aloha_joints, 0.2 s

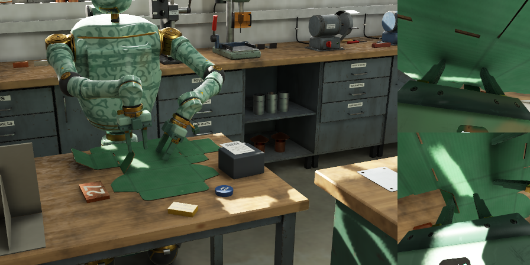R joints 81 3 -61 49 98 -116 -101, 624 -50 74, 1 6 -100, 0 100 6, 44. L joints 76 25 -78 72 113 -73 -32, 575 52 18, 0 -53 -85, 100 -1 0, 80. Torso joints 256. Base. Camera 2153 -384 644, -89 33 -32, 35 94 -2
[1.327, 0.432, -1.360, 1.255, 1.978, -1.279, -0.553, 0.73, 1.421, 0.045, -1.066, 0.863, 1.709, -2.017, -1.768, 0.40, 0.256, 0.000, 0.000, 0.000]

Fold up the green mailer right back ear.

[1.319, 0.434, -1.367, 1.256, 1.962, -1.273, -0.554, 0.73, 1.378, 0.012, -1.075, 0.797, 1.626, -1.916, -1.843, 0.41, 0.255, 0.000, 0.000, -0.002]
